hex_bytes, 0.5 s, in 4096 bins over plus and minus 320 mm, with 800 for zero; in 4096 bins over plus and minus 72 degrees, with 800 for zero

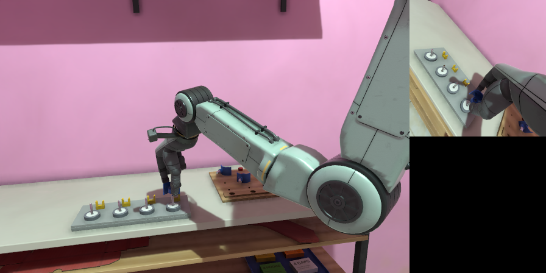R -102 299 693, 0 100 0, -50 0 87, 16, tips 20 32 148, 20 81 150, 8 54 78, -14 51 69. Base. Camera 378, -1 23 97, 100 4 0

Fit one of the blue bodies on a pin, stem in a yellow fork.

8037FA84C7E97A1800FE5800800800800800800800800800800800800800800800
